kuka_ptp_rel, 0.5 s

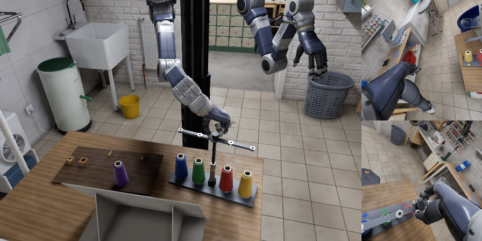R joints 8 62 -8 37 44 -103 -94, 600 -150 1147, 0 -1 -100, -14 99 -1, 24, tips 15 27 124, 23 65 125, 6 67 125, -10 40 64, -21 39 58. L joints 13 46 -7 107 10 -115 1, 515 233 1295, 0 0 -100, -100 0 0, 96, tips 15 12 123, 21 -106 124, 4 -106 125, -13 -107 122, -28 -104 102. Torso joints 832. Base. Camera 1337 -452 1756, -80 19 -57, 26 96 -4

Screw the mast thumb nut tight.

R: PTP_REL {A1 -2.85, A2 -20.16, A3 4.55, A4 35.24, A5 -17.61, A6 16.26, A7 52.08}
R: GRIP(8.2)
R: SET_thumb({thumb_x 0.4, thumb_y 3.9, thumb_z -0.6})
R: SET_index({index_x -0.3, index_y -3.3, index_z -1.0})
R: SET_middle({middle_x 0.1, middle_y -2.4, middle_z -1.6})
R: SET_ring({ring_x 0.0, ring_y -0.1, ring_z -4.5})
R: SET_little({little_x -0.2, little_y 0.4, little_z -3.5})
L: PTP_REL {A1 0.02, A2 -0.02, A3 0.01, A4 -0.19, A5 0.01, A6 0.16, A7 -0.05}
